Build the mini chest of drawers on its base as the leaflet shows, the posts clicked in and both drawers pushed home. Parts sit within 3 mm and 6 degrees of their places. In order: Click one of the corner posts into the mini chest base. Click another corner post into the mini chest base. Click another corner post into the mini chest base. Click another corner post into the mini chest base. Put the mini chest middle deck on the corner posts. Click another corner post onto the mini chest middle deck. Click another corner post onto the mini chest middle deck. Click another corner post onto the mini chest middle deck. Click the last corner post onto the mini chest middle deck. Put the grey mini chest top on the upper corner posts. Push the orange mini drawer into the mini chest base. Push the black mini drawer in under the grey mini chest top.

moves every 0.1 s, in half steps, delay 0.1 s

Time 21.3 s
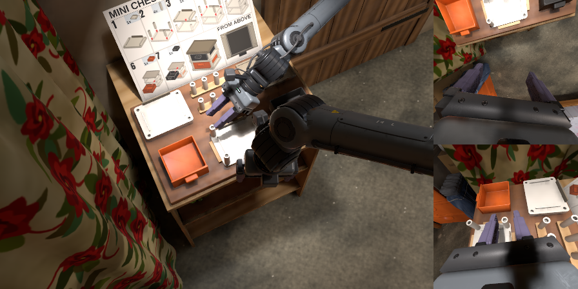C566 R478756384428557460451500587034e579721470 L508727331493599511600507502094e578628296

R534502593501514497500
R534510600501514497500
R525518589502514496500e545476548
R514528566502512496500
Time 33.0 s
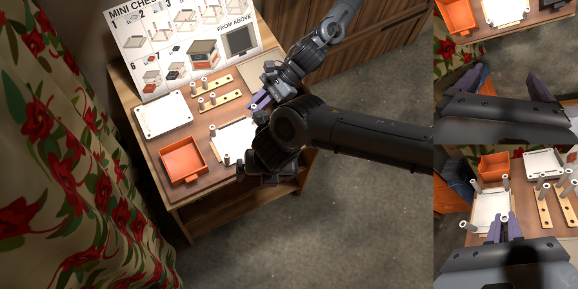C566 R504765393431560460450500586015e596716485 L508727331493599511600507502094e578628297

hold
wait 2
R500506500
R500514500
R499516498
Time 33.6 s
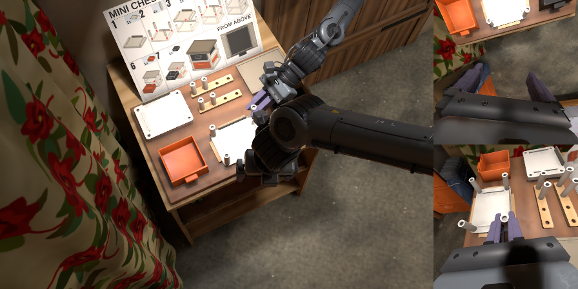C566 R504767393431560460450500586015e597716484 L508727331493599511600507502094e578628296

R500516500
R501518502
R501526502
R502522499
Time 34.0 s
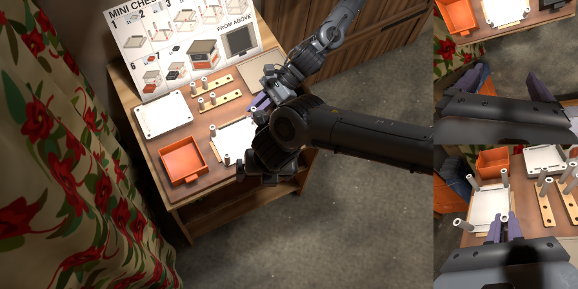C566 R503769393431560460450500587015e597717484 L508727331493599511600507502094e578628297

R503526501e507510489
Re506510490
hold
hold
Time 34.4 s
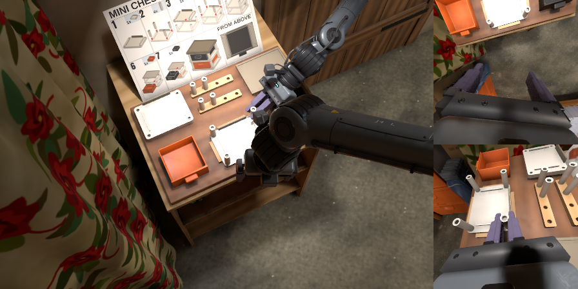C566 R503769393430559459450500587015e598717483 L508727331493599511600507502094e578628297

hold
R503514501
R501504502502500496519
R501502502
hold
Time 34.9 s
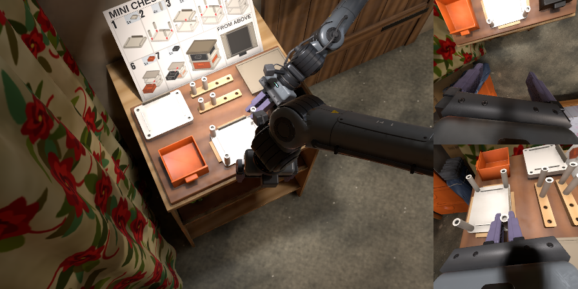C566 R503769393430559460450500587015e598717484 L508727331493599511600507502094e578628296

hold
hold
hold
hold
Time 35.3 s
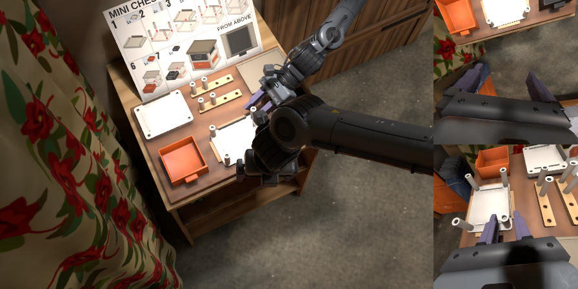C566 R503769393431560460450500587034e597717484 L508727331493599511600507502094e578628296

hold
R502486499
R503468501
R503448505
R499438510502500499492
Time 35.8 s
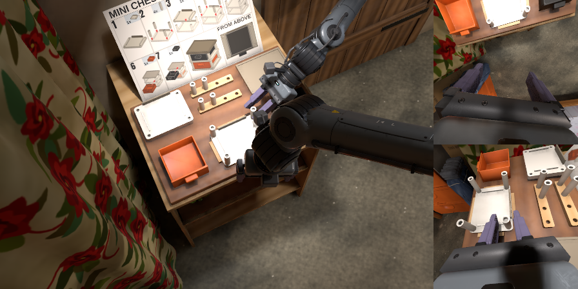C566 R504766393431560460450500587034e597716485 L508727331493599511600507502094e578628296

R477452513502502499500
R451472519501502497500
R426490523501502497500e458496494
R409500531502504496500e452502484
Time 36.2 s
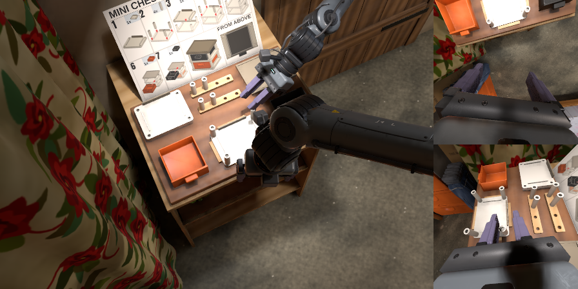C566 R499755396431561461451500587026e592713488 L509727331493599511600507502094e578628296

R405504531502504495500e444502479
R403502532502504495500e443500477
R404504534502504496500
R406504533502504496500
